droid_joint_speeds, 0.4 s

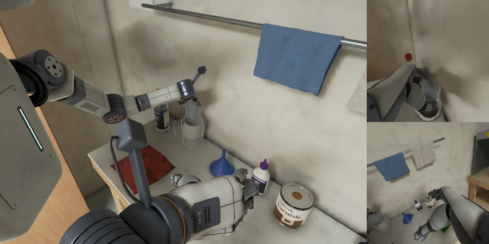R joints 35 37 -22 127 -121 69 -111, 437 -24 1356, 0 80 -59, 100 3 3, 96, tips 15 -12 123, 21 106 124, 4 106 125, -13 107 122, -28 104 102. L joints 17 36 11 74 -19 -84 124, 410 602 1135, 44 40 -80, 66 -75 -1, 42, tips 14 -8 125, 15 -85 126, 6 -45 62, -10 -43 56, -22 -42 51. Torso joints 859. Camera 408 -276 1659, -4 80 -59, 100 3 -2

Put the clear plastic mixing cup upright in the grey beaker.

[0.00, 0.00, 0.00, 0.00, 0.00, 0.00, 0.00, 0.00, 0.000, 0.000, 0.000, 0.000, 0.000, 0.000, 0.000, 0.000, 0.000, 0.000, 0.000, 0.000, 0.000, 0.000, 0.000, 0.02, -0.08, -0.05, -0.20, -0.08, 0.17, 0.13, 0.72, 0.000, 0.000, 0.000, 0.000, 0.000, 0.000, 0.000, 0.000, 0.000, 0.000, 0.000, 0.000, 0.000, 0.000, 0.000, 0.000]
